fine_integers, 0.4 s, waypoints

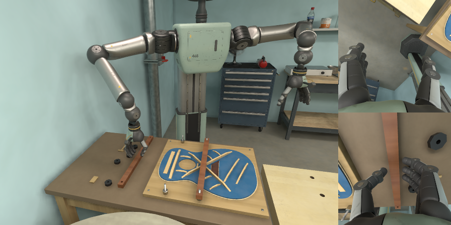R 325 -424 44, 1 0 -100, -41 -91 0, 34, tips 0 -27 145, 23 25 147, 0 25 147, -23 25 147. L 371 414 276, -1 1 -100, 0 -100 -1, 126, tips 0 76 145, 23 -74 147, 0 -74 147, -23 -74 147. Base. Camera 1226 -391 670, -90 15 -41, 17 98 -3
32500,-42414,4428,30728,-6535,94,3386,0,-2656,14495,2303,2528,14680,0,2500,14660,-2303,2485,14680,37074,41358,27605,-31348,13,133,12610,0,7573,14486,2303,-7409,14653,0,-7408,14653,-2303,-7408,14653,0,0,0

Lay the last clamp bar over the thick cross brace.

32519,-42287,2311,30730,-6536,98,3371,0,-2631,14551,2303,2539,14618,0,2445,14622,-2303,2442,14640,37068,41350,27612,-31359,13,118,12610,0,7576,14485,2303,-7410,14652,0,-7410,14652,-2303,-7410,14652,12,9,3
